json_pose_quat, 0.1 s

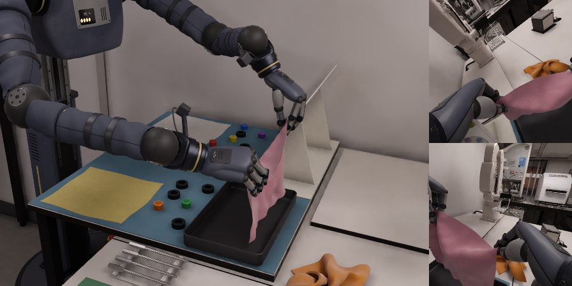R 736 -148 189, 23 63 -74, 89 17 42, 0, tips 13 44 125, 22 52 126, 4 51 126, -13 47 122, -28 49 109. L 699 53 226, 1 -7 -100, -98 -18 0, 0, tips 16 -42 126, 23 -53 126, 4 -49 127, -13 -47 121, -27 -49 110. Base. Camera 1152 -938 670, -50 76 -41, 83 56 2
{"right": {"position": [0.736, -0.148, 0.189], "rotation": [0.094, -0.544, -0.759, -0.345], "gripper": 0.000, "thumb": [0.013, 0.044, 0.125], "index": [0.022, 0.052, 0.126], "middle": [0.004, 0.051, 0.126], "ring": [-0.013, 0.047, 0.122], "little": [-0.028, 0.049, 0.109]}, "left": {"position": [0.699, 0.053, 0.226], "rotation": [0.022, 0.768, -0.640, 0.026], "gripper": 0.000, "thumb": [0.016, -0.042, 0.126], "index": [0.023, -0.053, 0.126], "middle": [0.004, -0.049, 0.127], "ring": [-0.013, -0.047, 0.121], "little": [-0.027, -0.049, 0.110]}, "base": [0.000, 0.000, 0.000]}

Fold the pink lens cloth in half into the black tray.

{"right": {"thumb": [0.016, 0.059, 0.120], "index": [0.020, 0.044, 0.123], "middle": [0.004, 0.047, 0.124]}, "left": {"thumb": [0.016, -0.057, 0.121], "index": [0.021, -0.042, 0.123], "middle": [0.005, -0.044, 0.124]}}
